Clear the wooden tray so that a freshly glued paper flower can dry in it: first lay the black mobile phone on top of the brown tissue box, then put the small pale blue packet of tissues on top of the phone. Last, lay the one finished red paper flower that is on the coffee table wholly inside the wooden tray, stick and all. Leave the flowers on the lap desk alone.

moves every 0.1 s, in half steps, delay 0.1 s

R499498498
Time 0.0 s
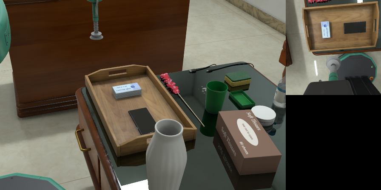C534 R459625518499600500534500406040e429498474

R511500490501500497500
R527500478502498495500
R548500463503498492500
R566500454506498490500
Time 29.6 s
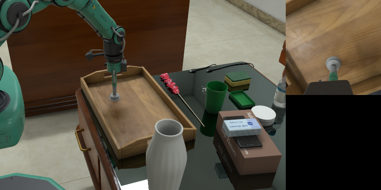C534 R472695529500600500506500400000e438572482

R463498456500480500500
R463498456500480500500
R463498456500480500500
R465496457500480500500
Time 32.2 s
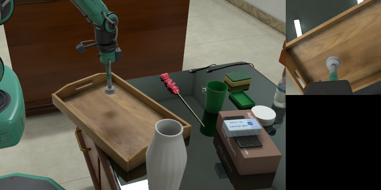C534 R472676515504600503527502404040e432553469

R611502534513530485500
R613506533513530485500
R611508534514528484500
R610512532515526486500
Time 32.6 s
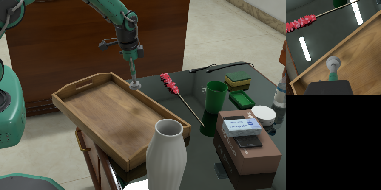C534 R496676522515598509507508401040e440560471

R610516532515526486500
R607522532516526488500
R605526532518524487500
R603530532516522488500
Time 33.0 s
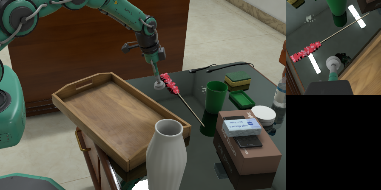C534 R519680529526596514489518402040e450573474

R594530527514520488500
R581528524513518491500
R566522521512514492500
R550518515510510493500
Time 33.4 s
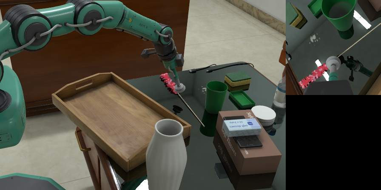C534 R538686535534592519476528407040e457592476

R529508508
hold
hold
hold
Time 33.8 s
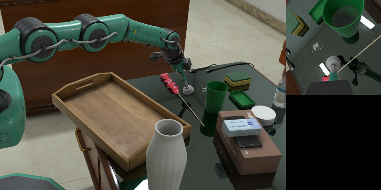C534 R546689537538590521472533410040e460603476

hold
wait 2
R497496499
hold
hold
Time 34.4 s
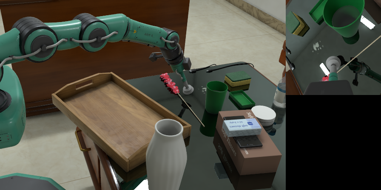C534 R545689537538590521473533410040e459602476

hold
R501518497
R499536498
R487536496495502503500
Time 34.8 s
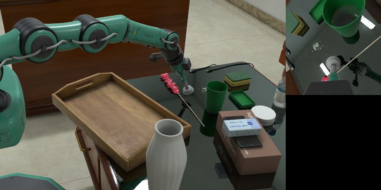C534 R545691537538590521473533410040e459603476

R475516495489502505500
R464506491487502509500
R462504486485502510500
R459500489489502510500
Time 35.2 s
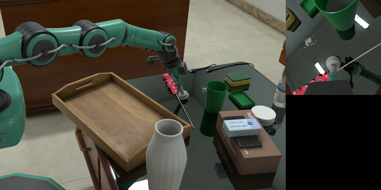C534 R540695536534593514470525408040e458608478

R457500495493502513500
R457500495495500512500
R460500495496500511500
R459498494497500513500
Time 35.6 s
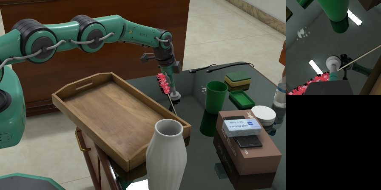C534 R532696536527596508468517407040e457605480

R458500492499500512500
R460500491500500509500
R459498489501500506500
R461498488502498504500
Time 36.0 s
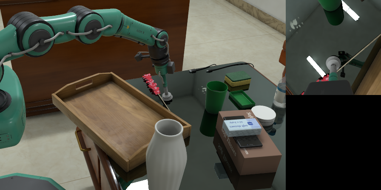C534 R524696534520598508467514407040e456598480

R460498487504498503500
R461498484505500502500
R463498485506500504500
R470498484
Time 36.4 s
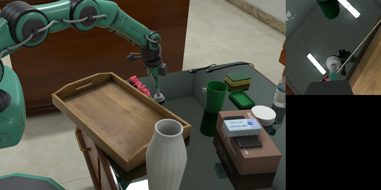C534 R516696532519598511467517407040e453588479

R477496489502500504500
R487488511
R498480537
R494480563502500499500
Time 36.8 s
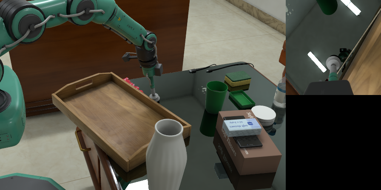C534 R512695532517598512467517407040e452584478

R478484582
R465490591504500498500
R457494593505500497500
R457498584505500497500
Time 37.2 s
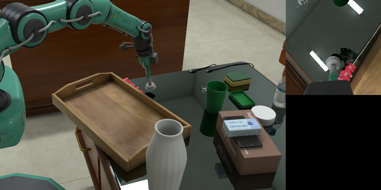C534 R507692549518598513467519407040e448590484

R461500575505500497500
R469506560
R478514545504498500500
R487520524
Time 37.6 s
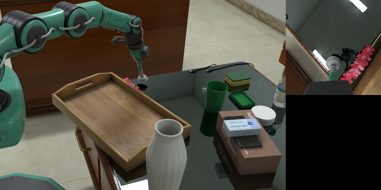C534 R500693564519597516467521408040e443600491

R496520509
R498512501
hold
hold
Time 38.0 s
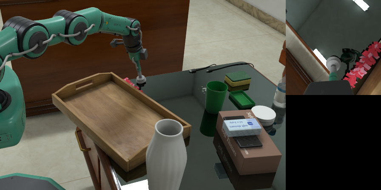C534 R499697567519597517468522408040e443606492

R482496500498500501500
R468492503
R453488501496500502500
R452488493
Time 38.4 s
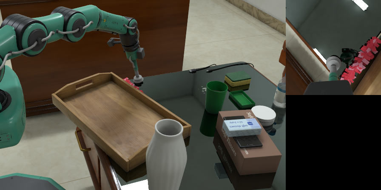C534 R495696567518597516468521408040e441604493

R459492485
R469494482
R476498483
R481498485
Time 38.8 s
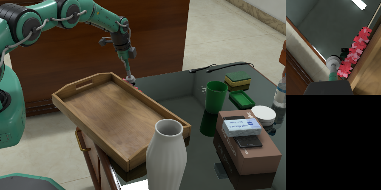C534 R487695565518597515468520408040e438594493

R490498489
hold
R499494498
R500490500
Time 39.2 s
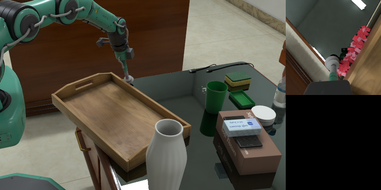C534 R485695563517597515468520407040e437590493

R499486498
R499484498
R498482496
R496484496
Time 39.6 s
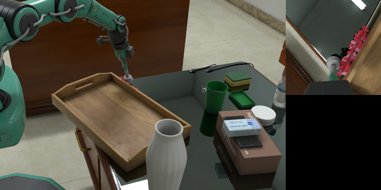C534 R485693563517597515468520407040e437589492

R495484494
R492488493
R492492493
R492496493
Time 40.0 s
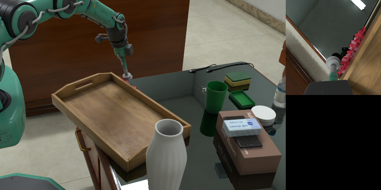C534 R484690562517597515468520408040e436586492

R491498491
R492496493
R493496495
hold
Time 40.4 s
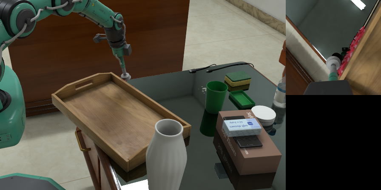C534 R482690561518597515468520408040e435583491

hold
hold
R503504501
R506512504
R506520504
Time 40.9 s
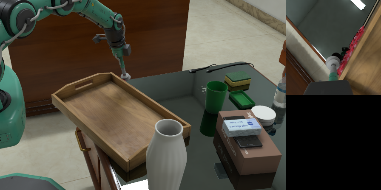C534 R482691561517597515468520407040e435583491

R503522501
R499518498
R496508496500500500500
R492502493
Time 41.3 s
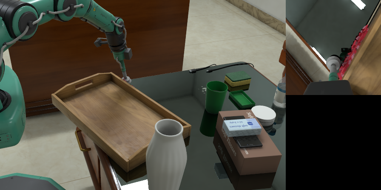C534 R483695562517597515468520407040e436588492

R488498490
R490496489
R492494493
R495492494
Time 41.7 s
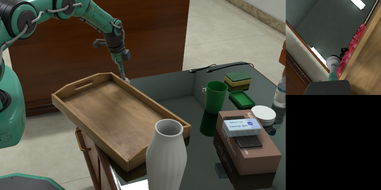C534 R481695560517597515468520407040e435586492

R495490494
R496484496
R495480494
R496474496
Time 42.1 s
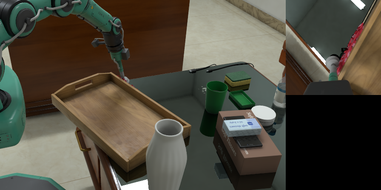C534 R481694559517597515468520407040e435584491

R496470496
R496470497
R496468497
R498470496
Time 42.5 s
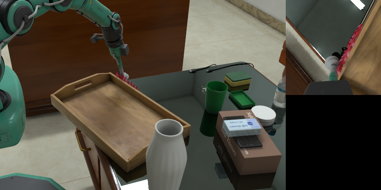C534 R480688559517597515468520407040e434579490

R498470496
R494480492
R488488488
R480498483
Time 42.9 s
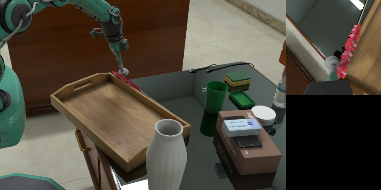C534 R479683558517597515468520407040e433575489

R477498480
R475496477
R472496476
R472498476
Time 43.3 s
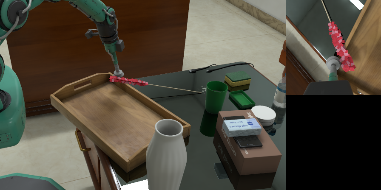C534 R475683555517597515468520407040e431571487

R476498478
R485498487
hold
hold
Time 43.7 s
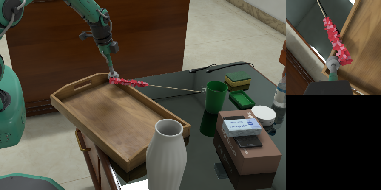C534 R470683551517597515468520407040e428567485

hold
R503496501
R509488518
R523480533499500498500
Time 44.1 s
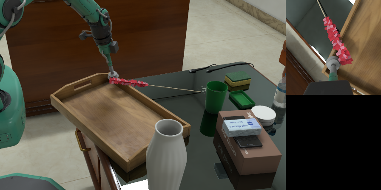C534 R471683551517597515468520407040e429567485

R558482527498502496500
R593490507496502493500
R613496493498500492500
R616498491498500492500
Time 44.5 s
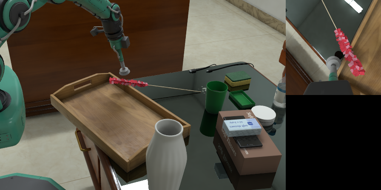C534 R484680556520597512467519407040e433573487

R616498491497502490500
R613502493496502491500
R593524494496500493500
R568552493499500494500
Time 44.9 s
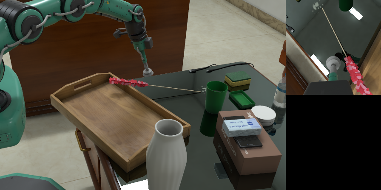C534 R508681554525596510468518407040e443586488

R535564489498500496500
R513556482497500499500
R504530471496500502500
R502504463496502504500
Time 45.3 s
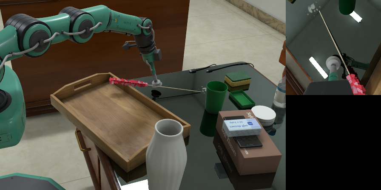C534 R515693551526596507468516407040e448602488

R498480474496502502500
R491474487495500498500
R487466496495500494500
R487464496494502492500
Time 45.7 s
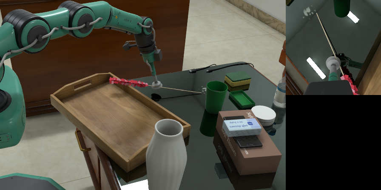C534 R514690547526597504468513406040e449597487

R485462496494502492500
R479464495493502495500
R473470491493504495500
R472474489494506496500
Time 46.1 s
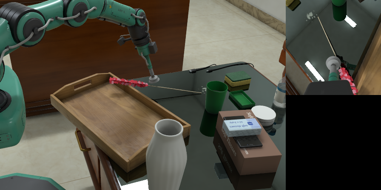C534 R511683546530595499467510406040e445590488

R470478488496508496500
R468480485496508496500
R467482483494508496500
R471482483495508498500
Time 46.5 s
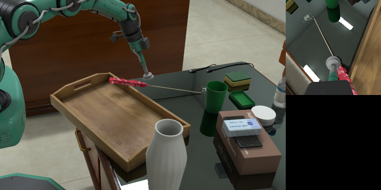C534 R505679544533594494462508408040e440582488

R483488488497506499500
hold
hold
hold
R512504510508498507500
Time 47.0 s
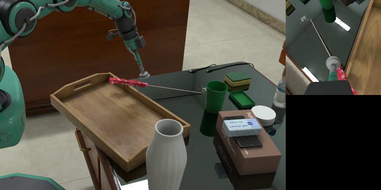C534 R502677542534594491459506409040e438579488

R522510522518498513500
R532516529525498519500
R534518532528496520500
R535528530525496519500
